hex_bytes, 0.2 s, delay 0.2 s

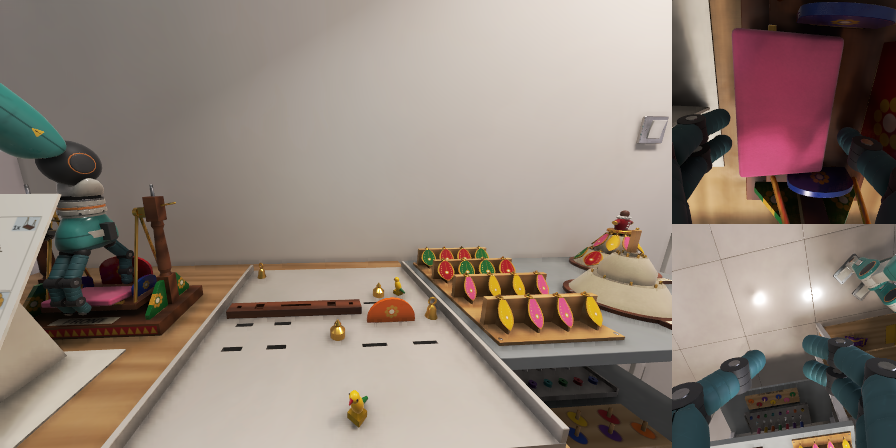R 466 -43 -207, 0 100 2, -100 0 9, 29, tips 0 -24 145, 12 23 146, -12 23 147. L -445 210 396, -1 100 4, -7 -4 100, 85, tips 0 52 146, 12 -50 147, -12 -50 147. Base. Head 46 11. Camera 284, 0 20 98, 100 0 0

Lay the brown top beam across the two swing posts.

800800800800800800C388008008008008008008008008008558097D86A37F97FE89880080080080080D800800813800800800800800800
